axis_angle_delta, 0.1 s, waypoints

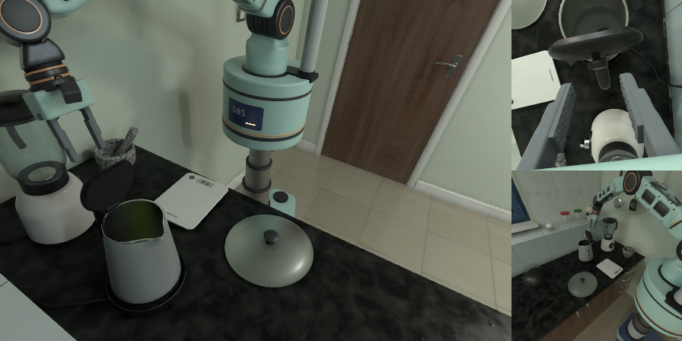R 738 9 331, 0 34 -94, 100 1 0, 44. Camera 990 488 662, -72 -36 -60, -50 86 8

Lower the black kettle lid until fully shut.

position: 0.2 1.4 -2.4; rotation: -0.26 0.88 -0.40 0.1
